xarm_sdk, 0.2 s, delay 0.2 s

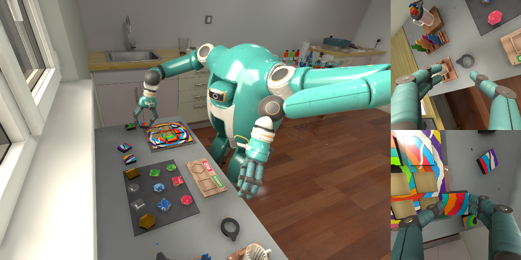R 439 -208 71, 27 1 -96, 95 -17 26, 42, tips 0 -30 145, 12 29 146, -12 29 147. L 379 407 165, 42 19 -89, -56 -72 -42, 52, tips 0 35 145, 12 -34 146, -12 -34 146. Base. Camera 726 634 598, -49 -68 -54, -83 56 6
right.set_servo_cartesian([438.7, -208.1, 71.3, 164.7, -3.3, 81.0])
right.set_gripper_position(283)
right.move_thumb(0.0, -29.8, 145.2)
right.move_index(11.5, 29.3, 146.3)
right.move_middle(-11.5, 29.4, 146.5)
left.set_servo_cartesian([378.9, 407.3, 165.0, -154.6, -11.3, -43.2])
left.set_gripper_position(349)
left.move_thumb(0.0, 35.2, 145.4)
left.move_index(11.5, -33.5, 146.2)
left.move_middle(-11.5, -33.9, 146.3)
base.move(0.0, 0.0, 0.0)

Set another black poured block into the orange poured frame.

right.set_servo_cartesian([392.9, -162.4, 43.7, 179.6, 0.1, 79.7])
right.set_gripper_position(184)
right.move_thumb(0.0, -18.8, 142.5)
right.move_index(11.5, 21.2, 144.8)
right.move_middle(-11.5, 22.1, 144.8)
left.set_servo_cartesian([378.9, 407.4, 165.3, -154.5, -11.4, -43.2])
left.move_thumb(0.0, 35.8, 145.4)
left.move_index(11.5, -33.1, 146.2)
left.move_middle(-11.5, -34.2, 146.3)
